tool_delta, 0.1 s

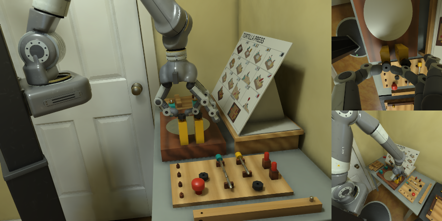R 17 312 747, 0 100 0, 99 0 -17, 18, tips 0 -23 157, 30 104 172, 0 19 159, -30 104 172. Base. Camera 461, -4 36 93, 99 11 0

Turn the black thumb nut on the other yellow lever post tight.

R498499501500500557485t500501500i500499501m500497499r500500500 B500500500
